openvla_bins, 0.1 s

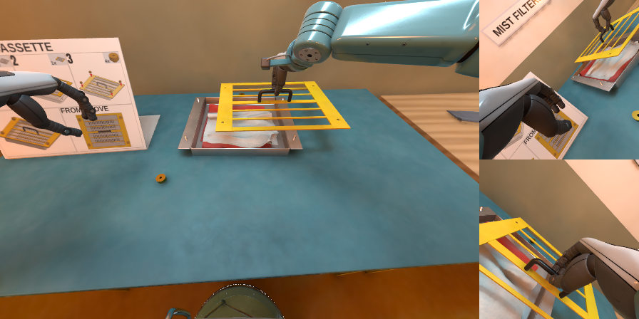R 116 -222 505, -2 47 88, -2 -88 47, 7, tips 15 35 124, 20 57 125, 4 57 125. L -329 -77 332, 6 43 90, -25 88 -40, 26, tips 15 -26 124, 22 -67 125, 4 -68 125. Base. Head 0 50. Camera 378, 0 -64 -77

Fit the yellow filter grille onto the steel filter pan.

114 130 126 128 127 129 0 128 128 128 128 128 128 128 128 128 128 128 128 128 128 128 71 128 128 128 128 128 128 128 128 128 128 128 128 128 128
